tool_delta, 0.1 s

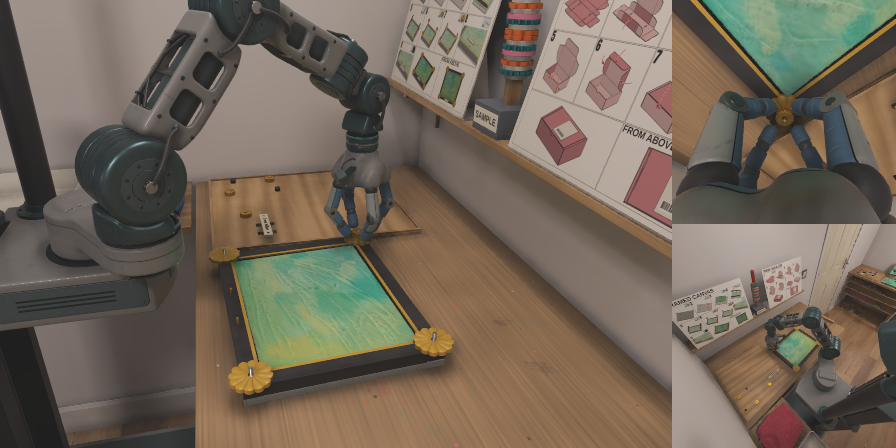R 48 459 935, 0 100 0, -38 0 93, 36, tips 0 -27 157, 27 0 157, 0 28 158, -27 0 157. Base. Camera 520, 0 44 90, 100 -1 0

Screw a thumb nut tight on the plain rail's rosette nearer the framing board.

R500500500500500443499t500500499i500500500m500500500r500500500
